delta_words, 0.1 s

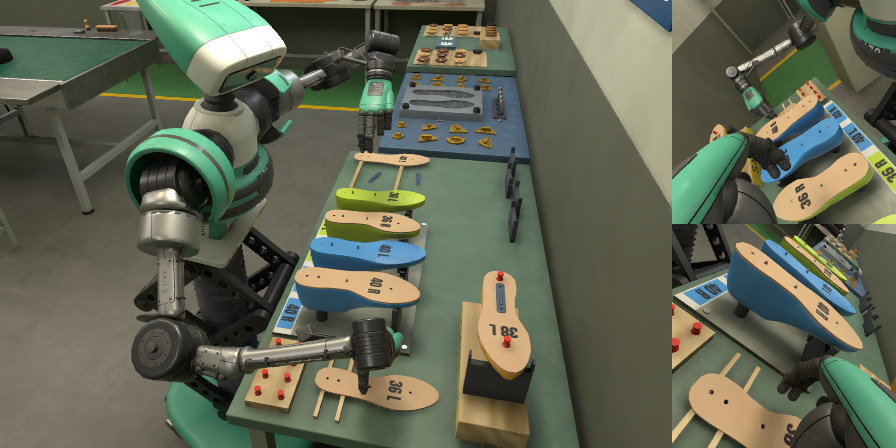R 37 733 605, -3 100 4, 22 -3 98, 61, tips 15 9 124, 24 85 125, 6 85 125, -10 40 66, -22 39 59. L 64 499 1081, 1 100 -1, 20 1 98, 58, tips 15 -10 124, 24 -83 125, 6 -83 126, -10 -40 66, -21 -39 59. Base. Camera 802, -2 56 83, 100 3 0

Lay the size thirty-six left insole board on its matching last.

R left 1 down 18 away 2 tipleft 1 open 1t500500500m500500500r500500500l500500500 L right 0 close 1t500500500i500500500m500500500r500500500l500501500 B500500500
